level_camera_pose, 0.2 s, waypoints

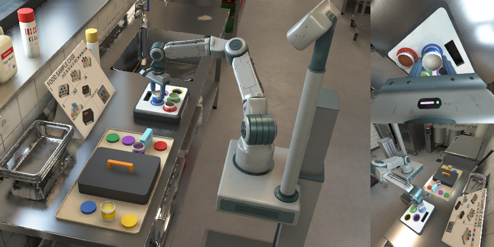R -84 1123 1787, -1 100 0, -74 -1 67, 49. Base. Camera 1217, 2 58 81, 100 -4 0
R479781697499600500426499567049 B500500500

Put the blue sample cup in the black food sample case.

R479786697499600500426499567043
